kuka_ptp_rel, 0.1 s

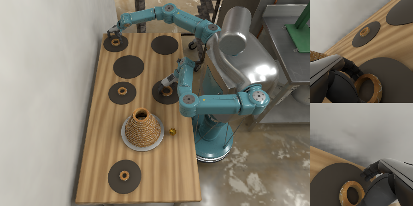R joints 100 63 -103 54 71 -50 47, 592 -639 915, 1 -1 -100, 71 -71 2, 89, tips 15 -5 125, 21 99 126, 4 99 126. L joints 93 -12 -97 104 51 -107 121, 376 -113 905, 1 0 -100, -99 -14 -1, 65, tips 15 -7 124, 21 -88 125, 4 -87 125. Torso joints 260. Base. Camera 679 612 1976, -16 -51 -84, -96 29 1

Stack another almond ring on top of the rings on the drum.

L: PTP_REL {A1 1.05, A2 1.32, A3 1.64, A4 0.87, A5 0.90, A6 -0.58, A7 -1.17}
L: GRIP(50.6)
